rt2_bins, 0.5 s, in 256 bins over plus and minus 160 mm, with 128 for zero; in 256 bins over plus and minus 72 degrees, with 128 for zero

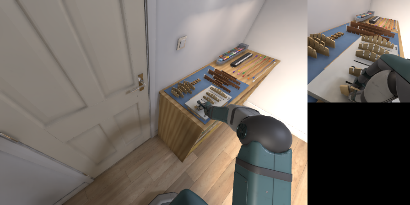R 592 459 873, -3 54 -84, 100 3 -2, 0, tips 15 40 125, 21 54 125, 5 55 125. Base. Head 52 49. Camera -12 234 1562, 41 52 -75, 78 -62 0

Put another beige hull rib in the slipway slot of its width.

0 129 128 131 128 128 128 254 128 128 128 128 128 128 128 128 128 128 128 128 128 128
